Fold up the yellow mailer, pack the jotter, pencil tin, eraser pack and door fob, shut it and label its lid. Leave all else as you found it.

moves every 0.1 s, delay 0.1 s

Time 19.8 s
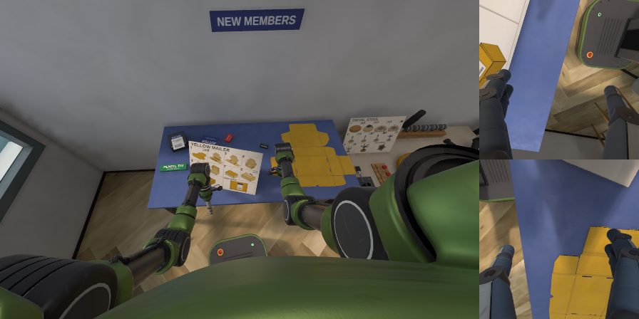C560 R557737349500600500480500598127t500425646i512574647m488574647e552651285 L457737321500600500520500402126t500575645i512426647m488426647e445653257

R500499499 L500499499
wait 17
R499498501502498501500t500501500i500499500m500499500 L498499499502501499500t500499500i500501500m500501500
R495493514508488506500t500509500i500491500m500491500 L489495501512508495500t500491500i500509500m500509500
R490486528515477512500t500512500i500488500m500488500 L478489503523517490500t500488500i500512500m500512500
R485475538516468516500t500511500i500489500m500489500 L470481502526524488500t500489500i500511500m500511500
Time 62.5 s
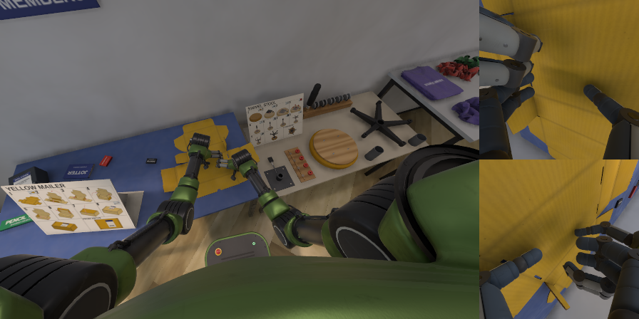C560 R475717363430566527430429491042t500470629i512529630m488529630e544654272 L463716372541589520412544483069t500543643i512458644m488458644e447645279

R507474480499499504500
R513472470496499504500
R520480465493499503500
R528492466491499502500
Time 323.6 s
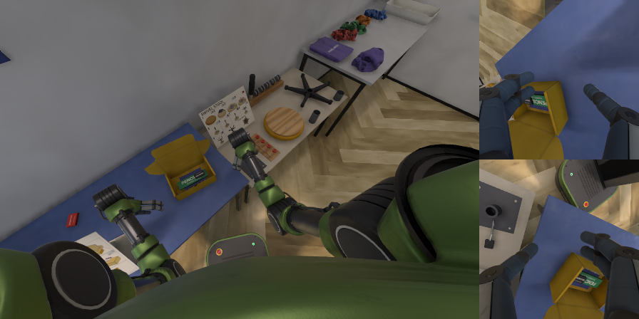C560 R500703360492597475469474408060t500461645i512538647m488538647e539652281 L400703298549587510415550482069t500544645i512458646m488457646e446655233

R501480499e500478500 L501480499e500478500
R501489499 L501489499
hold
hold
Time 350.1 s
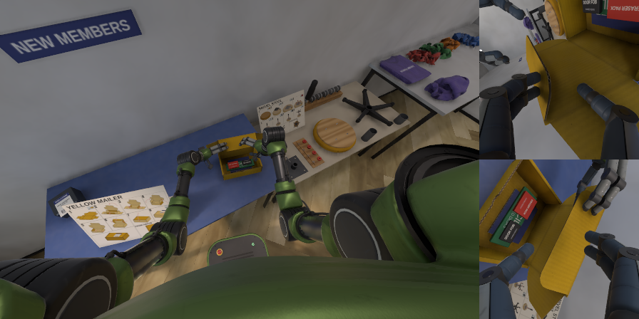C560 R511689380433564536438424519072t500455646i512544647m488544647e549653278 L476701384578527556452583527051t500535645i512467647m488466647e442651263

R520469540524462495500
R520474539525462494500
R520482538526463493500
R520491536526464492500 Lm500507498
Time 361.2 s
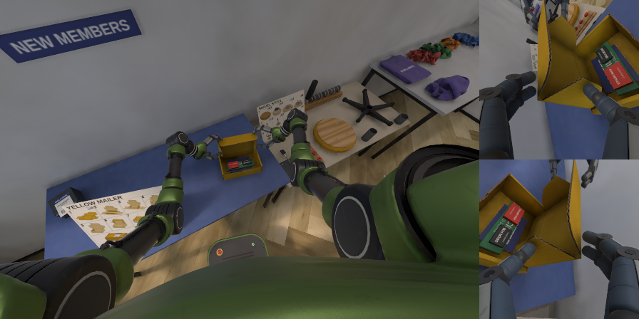C560 R524694395410543510469422554071t500455646i512542647m488542647e558636315 L471694382574543552498579438070t500545645i512458647m488458646e439645278

R498508504 L498508505i500498500
R499507501 L499507502t500501501
R499503499 Lt500500501
Rt500501500 L500501498500500500500t500499501
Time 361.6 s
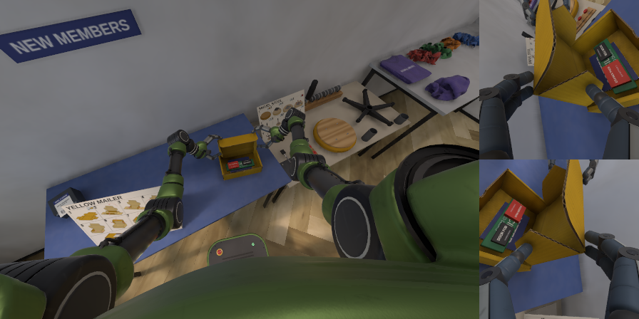C560 R524697396411545511468424557074t500453646i512544647m488543647e558633317 L471697383573545551498577436074t500547646i512457647m488457646e439644280

Rt500504500i500497500m500497500 Lt500499500i500501500m500501500
Rt500509500i500493500m500493500 Lt500494500i500505500m500505500
Rt500513499i500490499m500490499 L500499499t500489499i500509500m500509500
R500501494503498502500t500509499i500492499m500494499 L501501495504502500500t500487498i500510499m500510499
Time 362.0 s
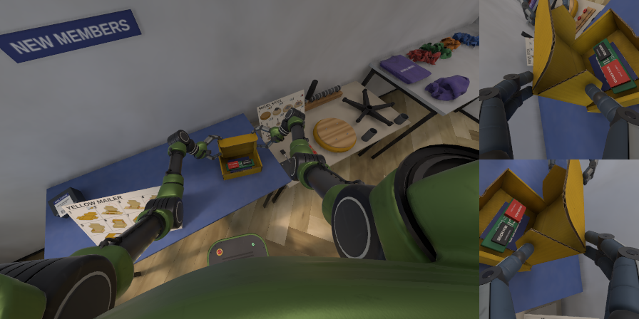C560 R524697396411545511468424556064t500459645i512542647m488538646e558633317 L471697383573545551498576435067t500543646i512458647m488461646e439644281

R502505486508494506500t500507499i500491499m500494499 L503504488509506499500t500493499i500507499m500504499
R504508481512492508500t500504500i500491500m500496500 L504508482514509498500t500494499i500510499m500505499
R505510480514491509500t500502500i500492500m500498500 L504510481516509498500t500498501i500508500m500502501
R504511482515491508500t500500501i500493500m500500501 L503511482517509499500t500499501i500506500m500501501
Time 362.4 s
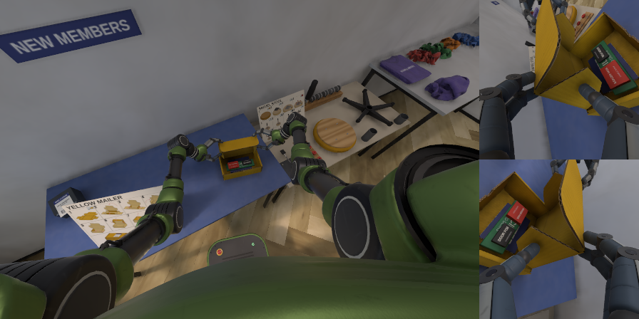C560 R525699392407536508471415544055t500464645i512540647m488532646e559637313 L472699379578536550494585447055t500536645i512461646m488467646e439646275

R504512483516491508500t500498501i500494500m500502501 L503512484517509500500t500501501m500499501
R504513485516491507500 L502513485518509501500t500502500i500505500m500498500
R504514485516491506500t500498500 L502514486518509502500
R503514486517491505500i500494500m500501500 L502515486517509503500t500502500i500505500
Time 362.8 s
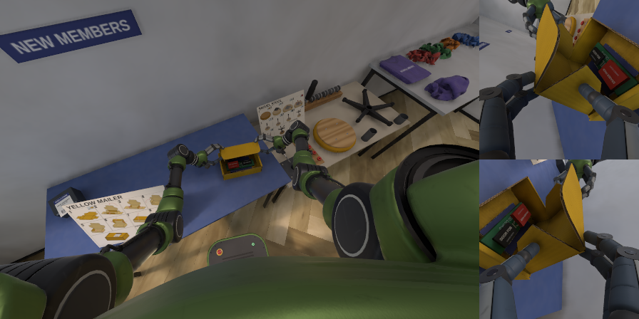C560 R526703386404526503475406523058t500463646i512541647m488534647e561639310 L474703373584526548489594468058t500537645i512459647m488466646e439649269

R503514486517491505500 L502515486517509504500t500502500i500505500m500499500
R503514488517491504500t500499500m500501500 L502515487517509505500
R503514489517491502500 L501515489517509506500m500499500
R503514490518491501500t500499500m500501500 L501514491516509507500
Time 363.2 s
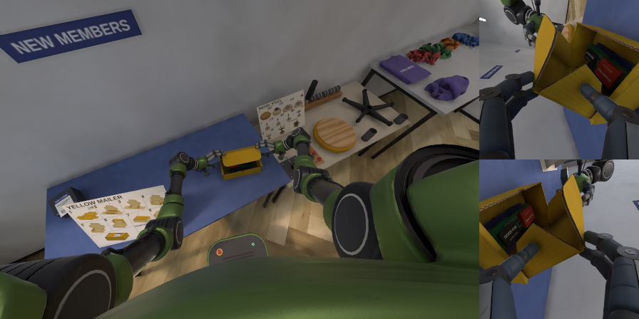C560 R527707382402521498479402503060t500461645i512542647m488535647e562640308 L474707369587522543482598488060t500539645i512458647m488465646e439650266

R503514491518491500500i500494499 L500514491516509507500
R502511493514493500500 L501511492512507506500
L500506495
hold
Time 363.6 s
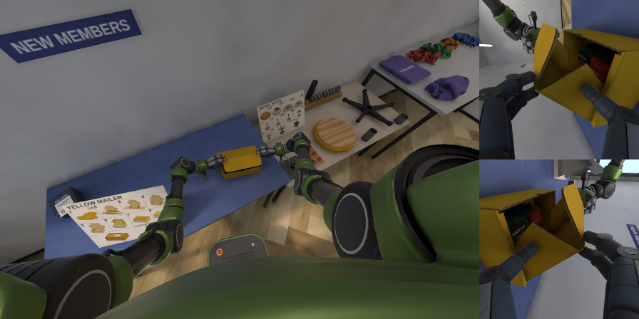C560 R528712379403522492480404481061t500460645i512541647m488535647e562641306 L475712366590522538474596507061t500540645i512459647m488465646e439651264

hold
R501498500
R505495504t500499500i500496500m500502500
R511490509t500498500i500499500m500504500
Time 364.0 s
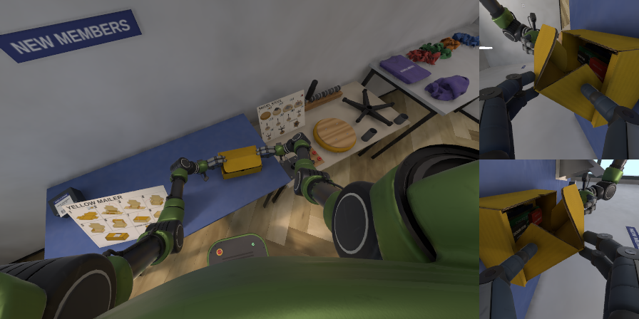C560 R529712379403522492480404481061t500460645i512540647m488535647e562641306 L475712366590522538473596507061t500540645i512459647m488465646e439651263

R516483513t500492500i500507500m500512500
R515479513502498499500t500497500i500504500m500506500
R504479510510491492500t500493500i500508500m500509500 L500499499501500500500
R491482505520483485500
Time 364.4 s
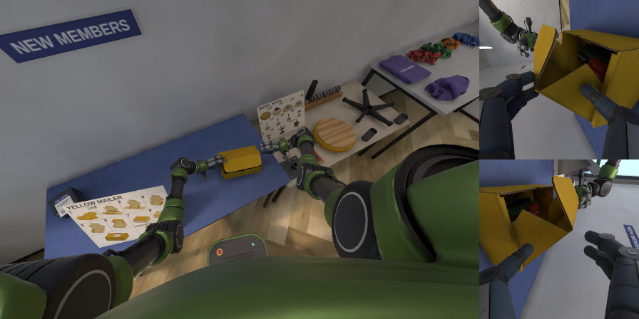C560 R534705384404525489478405476073t500454645i512544647m488544647e564639309 L475712366590522538473596508061t500540645i512459647m488465646e439651263

R480484501526477479500
R475485498529476477500
R471487495529476477500
R468490490529475477500
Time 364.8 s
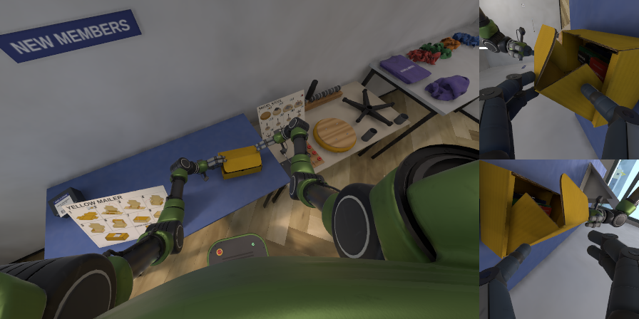C560 R526701384420556477467428439081t500451645i512548647m488548647e556645301 L475712366590522538473596508061t500540645i512460647m488465646e440651263

R464493484528474477500 L500500499
R461497478527473478500
R458500473527472479500
R458502472526472481500
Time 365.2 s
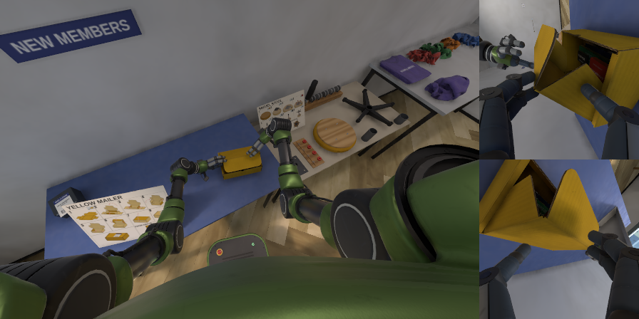C560 R514700378448583479477463410081t500451645i512548647m488548647e548651287 L475712366590522538473596508061t500540645i512459647m488465646e440651263

R463502475522475484500
R472501480516481488500
R484501488509489493500
R494500494504495498500
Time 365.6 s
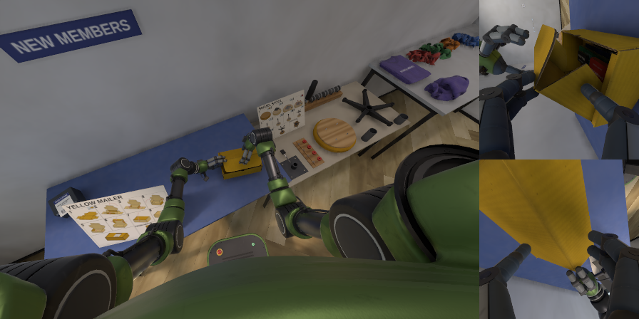C560 R504701371467594488496486401081t500451645i512548647m488548647e546653278 L475712366590522538473596508061t500540645i512460647m488465646e440651263

R499500498
hold
hold
hold
hold
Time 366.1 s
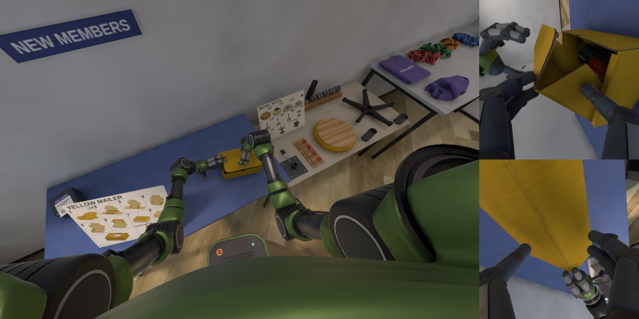C560 R503701370468594489499488401081t500451645i512548647m488548647e546653276 L475712366590522538473596508061t500540645i512459647m488465646e440651263

R501500499
hold
hold
R501499500
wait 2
R500502498502501500500t500502500i500498500m500498500
R501505497503501500500t500505500i500497500m500496500
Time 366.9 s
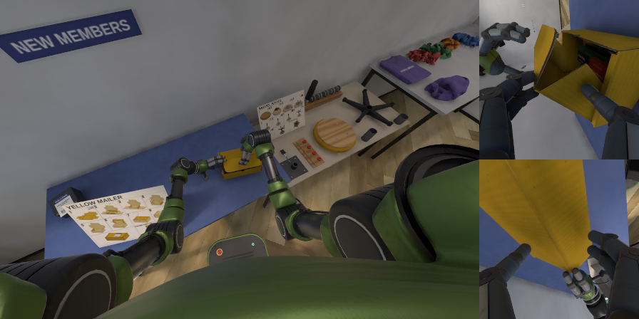C560 R503701370468594489499488401081t500451645i512548647m488548647e546653276 L475712366590522538473596508061t500540645i512459647m488465646e440651263

R501507496504502499500t500503500m500497500
R501507496504502499500t500505500i500497500m500496500
R500508497504502500500t500513499i500490499m500490499
R501507497504502500500t500502500i500499500m500499500 L499499500i500504499m500499500
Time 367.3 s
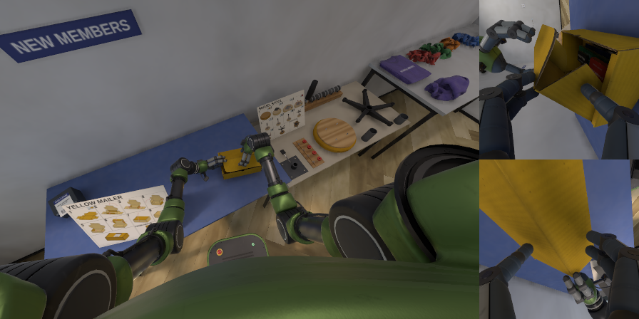C560 R503704370468595493497492400074t500454645i512545647m488545647e546654273 L475712366590522538473596508061t500540645i512459647m488465646e440651263

R501505498503501500500t500511499i500491499m500491499 L494494502t500502500i500502499m500497500
Rt500496500i500501500m500502500 L488489504t500503500i500500499m500495500
Rm500501500 L485481507t500509500i500492500m500488500
Rt500494501 L487477510501502502500t500503500i500496500m500494500
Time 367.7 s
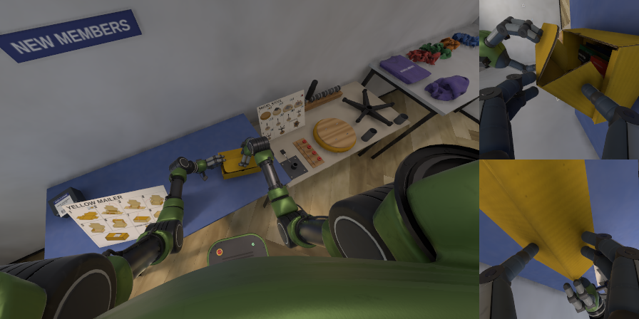C560 R503706369468595497495496400059t500462645i512538646m488538646e547654271 L473710367590522538473596508063t500542645i512461646m488462646e439651264

Rt500495500 L494478521507507512500t500509500i500489500m500489500
Rt500497500 L500483532514513523500t500515500i500484500m500484500
Rt500498500 L507486540519518530500t500523500i500479500m500480500
L510487543520520533500t500520501i500478500m500477500
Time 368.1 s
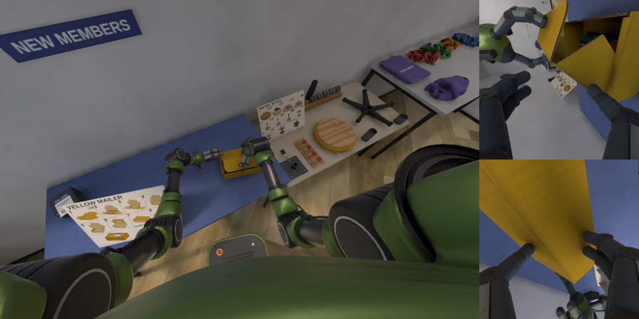C560 R504706369468595497495496400069t500456645i512541646m488541646e547654271 L470703374589531533462591518086t500552646i512449647m488449647e439649269

Rt500500501 L513486544520521534500i500485500
Rt500502500 L514486543521521534500t500508500i500492500
Rt500503500i500497500m500498500 L515486542521522533500t500504499
Rt500506499i500495500m500495500 L516486541520522532500
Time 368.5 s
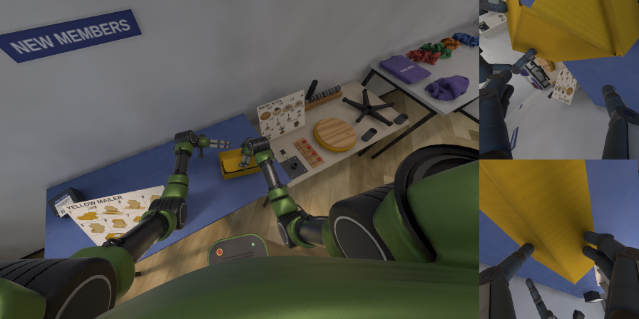C560 R503706369468595497495495400069t500456646i512542646m488541646e547654270 L474699391575562522438556555126t500574646i512426647m488426647e444641285

L517485541520522532500
Rt500506500i500494500m500495500 L517486540520523532500
Rt500506500i500495500m500496500 L517486539520523532500
Ri500495500 L517485538520524532500
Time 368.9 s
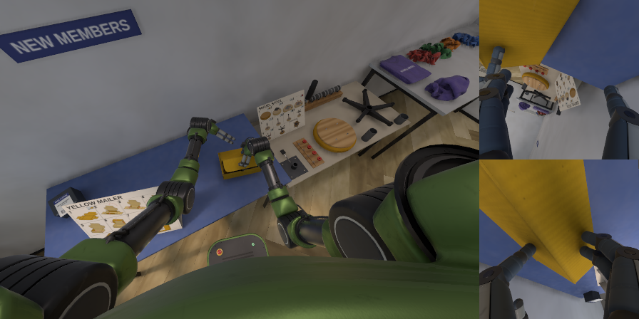C560 R503706369468595497495495400062t500458645i512539647m488536646e547654270 L479695404555581521442520579126t500575645i512426647m488426647e449635293

L517485537520524531500
Rt500503500 L516485533519523529500
Rt500502500i500499500 L511489522514516519500
Rm500501500 L505494509507508509500
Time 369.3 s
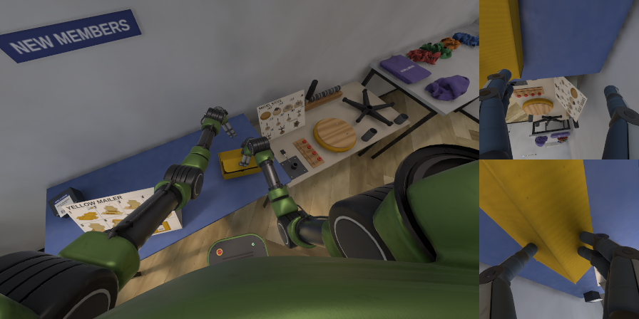C560 R503706369468595497495495400058t500460645i512536647m488534646e547654270 L485690420526592531472477593126t500575645i512426647m488426647e458624304

hold
Rt500501500
L499499498
hold
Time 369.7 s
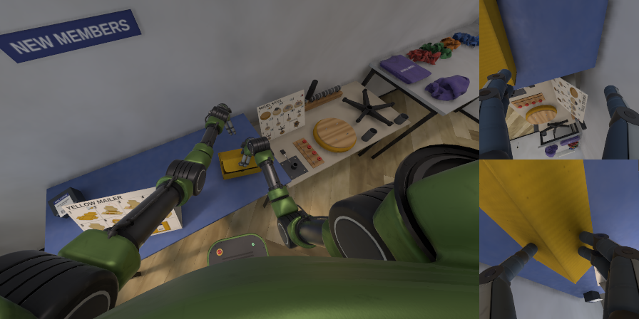C560 R503706369468595497495495400059t500460645i512536647m488534646e547654270 L485690421524591533477472593126t500575645i512426647m488426647e458624304

hold
L499500498
Re499504502 L499503498e500501502
Rm500501500e499508502 L499506498e500505502
R499499499e499512502 L499510498e500509502
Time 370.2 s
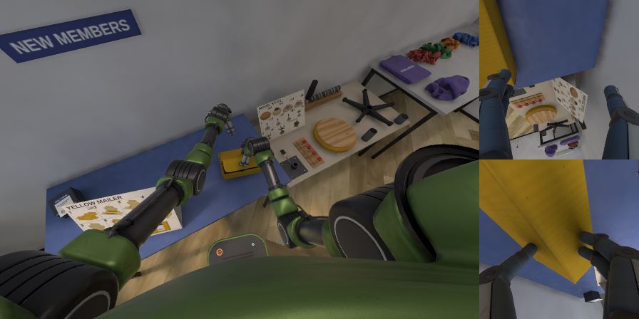C560 R503705369468595497495495400059t500460645i512536647m488534646e547655270 L485690421524591533477473593126t500575645i512426647m488426647e458624304

Re499514503 L500512499e500512502
Re499517503 L500515499e500514502
Re499519503 L500517499e500517502
Re499521504 L499520498e500519502
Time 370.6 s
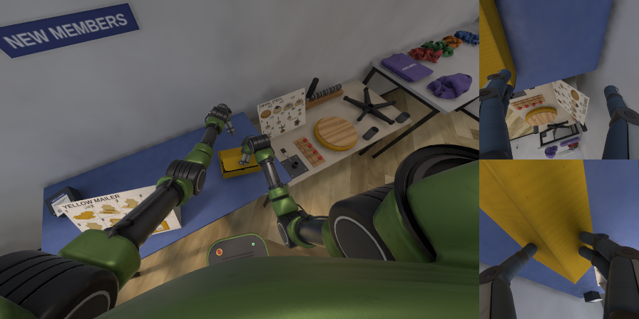C560 R503700369468595497495496400059t500460645i512536647m488535646e547655271 L485690422524591533477473593126t500575645i512426647m488426647e458624304

Re498522505 L499522498e500521502
Re498523506 L499523498e500522502
Re498524506 L499524499e500522502
Re498524507 L499524499e500522502
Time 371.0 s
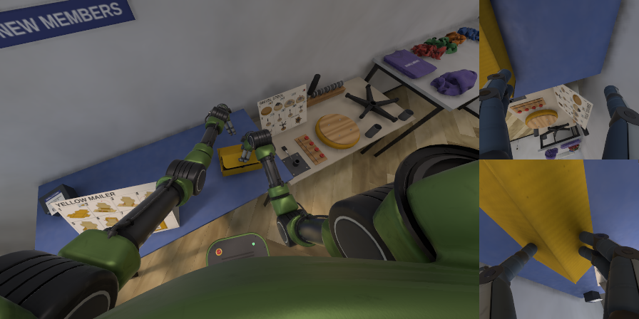C560 R503692369468595497495496400059t500460645i512536647m488535646e546654272 L485690422524591533477473593126t500575645i512426647m488426647e458623304

Re498524507 L500524499e500522502
Re497524508 L500524498e500523502
Re497524509 L500523498e500523502
Re497523509 L499522498e500523501
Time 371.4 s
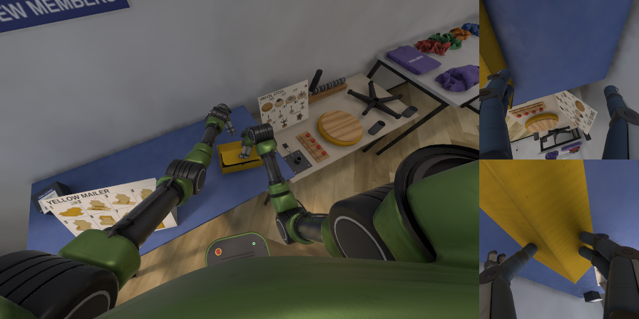C560 R503682369468595497495496400059t500460645i512536647m488535646e546655274 L485690422524591533477473593126t500575645i512426647m488426647e458624304

Re497521509 L499520498e500521502
Re497518508 L499518498e500518502
Re498515507 L499515499e500514502
Re498512506 L500512499e500510502
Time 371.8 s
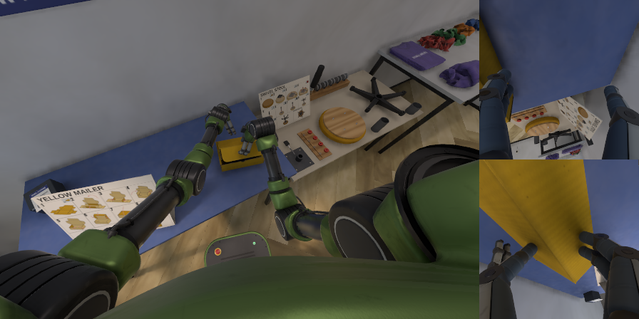C560 R503674369468595497495496400059t500460645i512536647m488535646e545654277 L485690421524591533477473593126t500575645i512426647m488426647e458624304

L500508499e500507502
R500501498 L500505498e500504502
hold
R500500499
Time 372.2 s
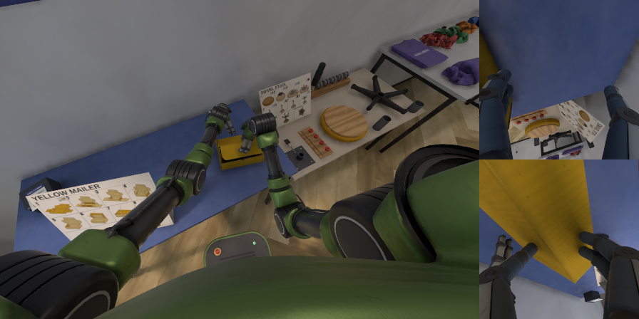C560 R503671369468595497495495400059t500460645i512536647m488535646e544653278 L485690422524591533477473593126t500575645i512426647m488426647e458624304

hold
hold
L500500494
R499501498501500500500i500501500 L502499489500501500500
R499503497507501500500t500501500i500500499 L503500485
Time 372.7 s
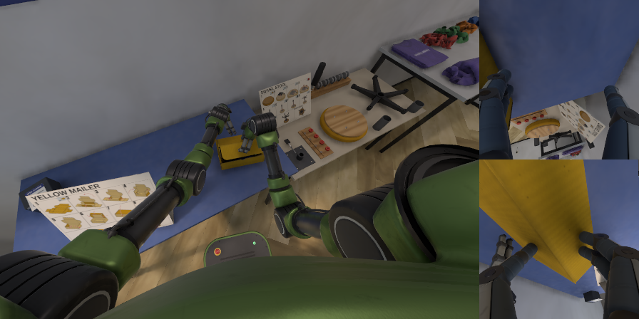C560 R503671369468595497495495400059t500460645i512536647m488535646e544653278 L486690421524591533477473593126t500575645i512426647m488426647e458625302

R499506495514503499500t500499500i500501500m500501500 L503499486
R499509494519504499500 L502499489
R499509494521504499500t500502500i500499500m500499500 L501499493
R499509496521504500500t500507500i500495500m500495500 L501500496
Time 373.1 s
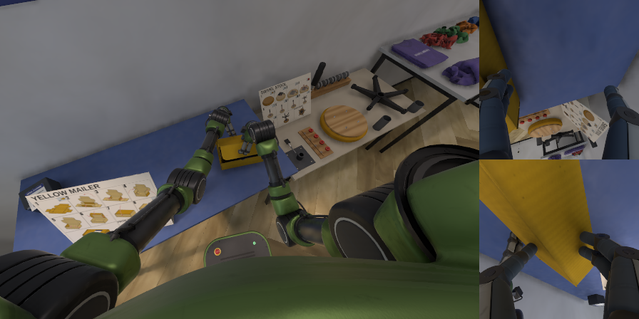C560 R503673369469594514492512401060t500460645i512537646m488536646e548655266 L487690417524591533477473593126t500575645i512426647m488426647e458630298

R499510498521504500500 L500500497
R499510498520505500500
R499510498520505500500t500505499i500496499m500494499 L500499497m500499499
R498509498519506500500t500504499i500496499m500492499 Li500499499m500498499
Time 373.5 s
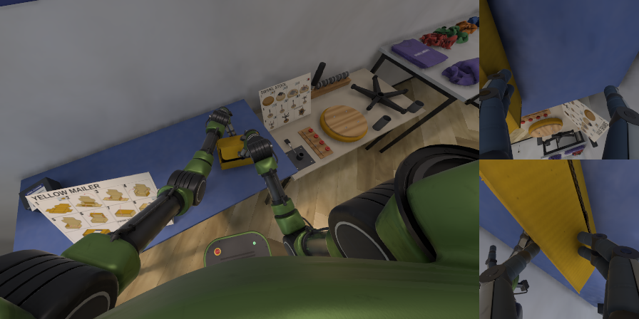C560 R503676369471588538486536408052t500465645i512533646m488534646e553655254 L487690416524591533477473593126t500575645i512427647m488428647e458630298

R498508498517506500500t500504499 L500500497
R498506499512504500500t500505500i500497500m500495500 Lm500496498
Rm500496500 Lm500495498
L500500498500501500500i500496498
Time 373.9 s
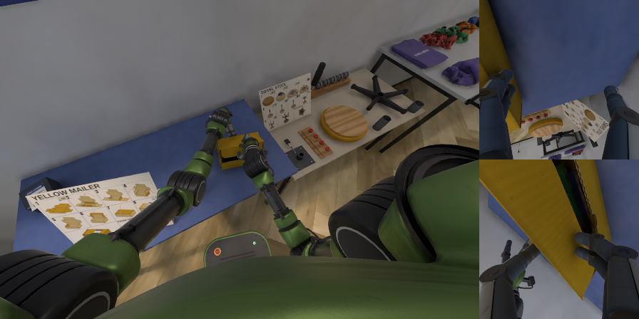C560 R503678369474579555481552417045t500468645i512529646m488530646e556655248 L487690416524591533477473593126t500575645i512429647m488429647e458630298

Rt500505499i500497500m500495500 Lm500494498
Rm500494500 Li500495498m500493498
hold
Rt500503500 Li500495498m500494497
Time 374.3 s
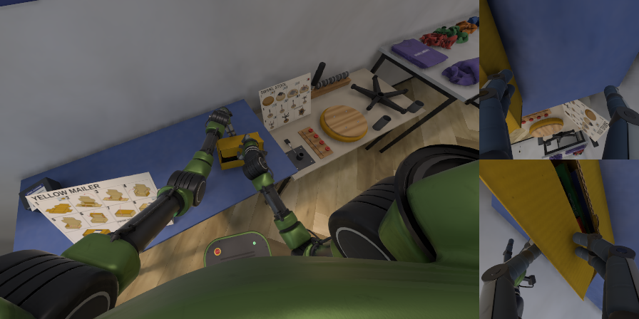C560 R503678369474579556481553417042t500469645i512526646m488530646e556655248 L487690416524591532478473594126t500575645i512427647m488427647e458630298

Rt500501500i500501500m500496499 Lm500494497
R500502498501501500500t500500501i500502501
R500507495503502500500m500497500
R501513492504502499500i500502501
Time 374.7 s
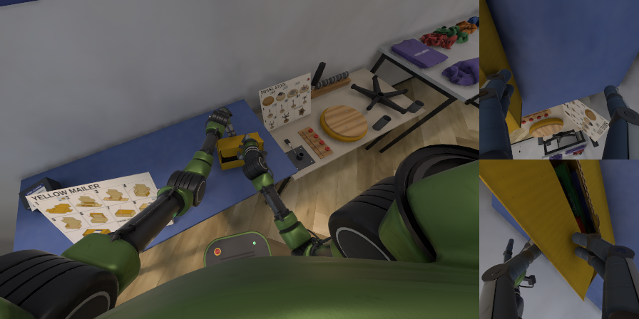C560 R503678369474578556481553417042t500469645i512526646m488530646e557655248 L487690416524591533478472594126t500575645i512426647m488427647e458630298

R502517491502501499500m500498500 Li500496499
R502515491497500500500t500501500m500498500 Lm500493497
R502510493490498500500t500501500i500499500m500499500 L500499499
R502505494486496501500t500499500i500501500m500500499 L500499500
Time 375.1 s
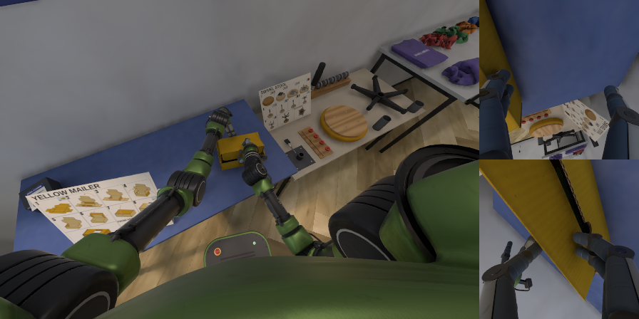C560 R504683366475578557480554418046t500467646i512528647m488531647e558654245 L487690416524591533478472594126t500575645i512424646m488426647e458630298

R502501495483494501500t500498500i500502500m500501499 L500499501
R501500495482494501500t500499500i500501500m500499499 L500499501i500500499
R501500495482494500500t500499500i500502500m500501500 L500499501i500502500
R501503494484495500500t500495500i500508500m500506500 L500499501i500503501m500497498
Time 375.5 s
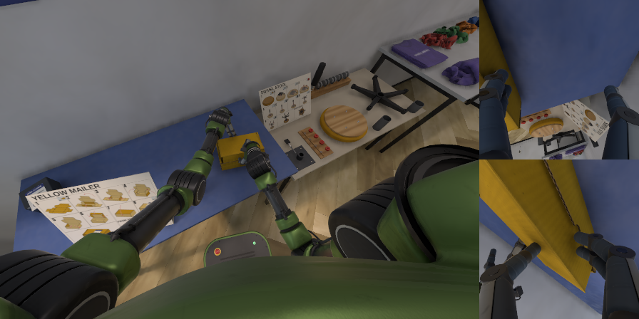C560 R504684364471588538486536408049t500464646i512529647m488532646e555655250 L487690417524591532478472594126t500575645i512424646m488423646e458629299

R502510492488496500500t500494500i500509500 Lm500498499
R502518490491498500500t500497500i500506500m500504500 L500499500m500500499
R502521491491499500500 Lm500503501
R501518494491500500500 Lm500504502
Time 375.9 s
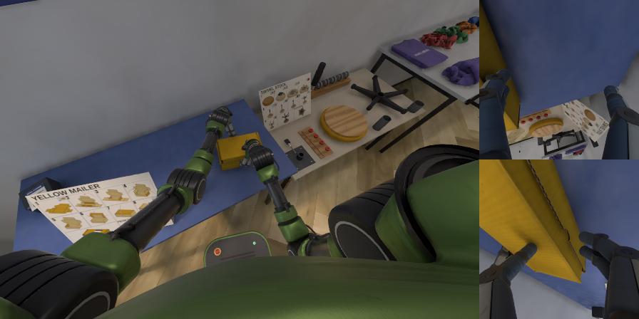C560 R505688361470592524490522403062t500458646i512536647m488537646e554655252 L487690417524591532478473594126t500575645i512426647m488422645e458629299

R500510498493501500500
R500500499t500503499 L499495500
R500483498499500500500 L498484505
R500471498501500500500t500504500 L498477508
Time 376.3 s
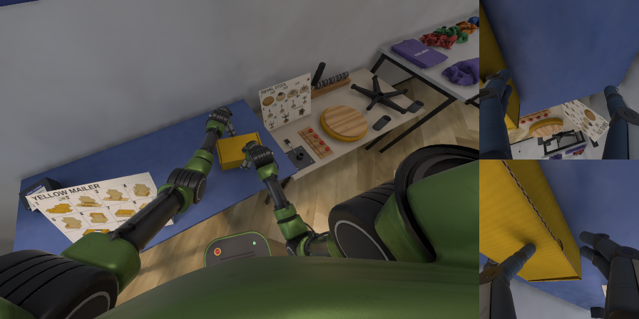C560 R505691360470594517489514402061t500459645i512537647m488537646e553655254 L487689417524591532478473594126t500575645i512426647m488425646e458628300

R499473499t500503500 L498480507
R499486499
Rt500501500
hold
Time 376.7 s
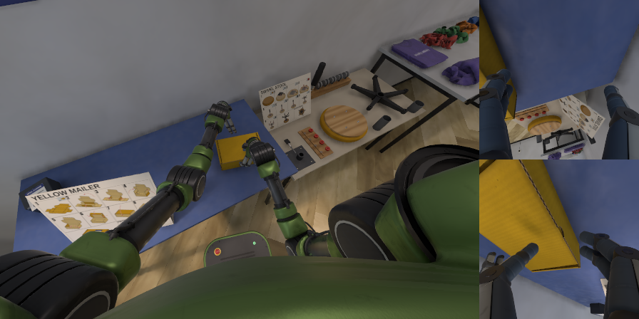C560 R505683360469593518489516402058t500462645i512537647m488537646e552655255 L486684420524591532478473594126t500575645i512426647m488426646e458627301

hold
L500499499
R500499499t500501500i500498500m500499500 L499498499t500498500i500502500m500502500
R494490504498508508500t500510500i500490500m500490500 L487487491499498500500t500489500i500510500m500511500
R487478510495519518500t500512500i500488500m500488500 L469472479498494501500t500488500i500512500m500512500
R480468515492528527500t500505500i500497500m500496500 L455460469497491501500t500488500i500511500m500511500
